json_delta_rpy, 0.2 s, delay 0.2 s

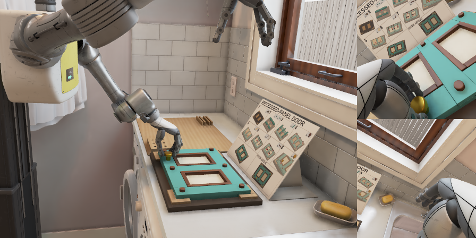R 626 -317 528, 0 0 -100, 99 -11 0, 104, tips 9 -10 133, 25 112 135, 7 113 135, -11 113 131. L 471 36 74, 0 0 -100, -99 -16 0, 28, tips 15 -30 134, 25 -73 136, 7 -74 136, -12 -66 132. Base. Camera 423 -1147 560, 7 96 -28, 100 -6 5

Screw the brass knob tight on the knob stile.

{"left": {"position": {"x": 0.3, "y": -0.2, "z": -0.1}, "rotation": {"roll": 0.0, "pitch": 0.0, "yaw": -13.0}, "grip": 0.11, "thumb": {"thumb_x": 0.1, "thumb_y": -1.3, "thumb_z": -0.2}}}
